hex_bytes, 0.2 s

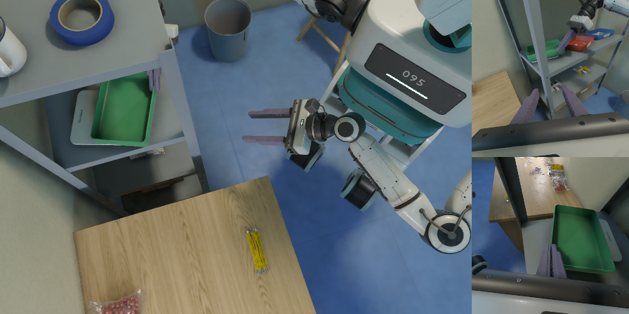R -223 914 532, -6 73 -68, -100 0 8, 3. L 44 898 400, -85 49 22, 23 -3 97, 60. Camera 1791, 0 94 33, 100 0 0

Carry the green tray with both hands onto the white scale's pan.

83193F84484E8487EAFFE80080080080080080087C
